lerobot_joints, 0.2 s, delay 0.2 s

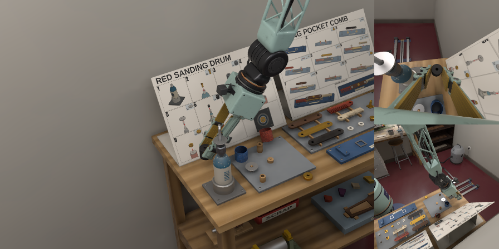R joints 39 41 121 -38 -17 17, 708 -466 88, 52 -18 -84, -28 -96 3, 36. Torso joints 143. Camera 1191 562 994, -31 -75 -58, -89 44 -10
{"j1.pos": 38.8, "j2.pos": 40.7, "j3.pos": 121.2, "j4.pos": -38.3, "j5.pos": -17.1, "j6.pos": 17.2, "grip.pos": 20, "t1.pos": 143.3}

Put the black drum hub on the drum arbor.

{"j1.pos": 35.9, "j2.pos": 31.8, "j3.pos": 122.2, "j4.pos": -27.1, "j5.pos": -9.8, "j6.pos": 13.3, "grip.pos": 17, "t1.pos": 143.3}
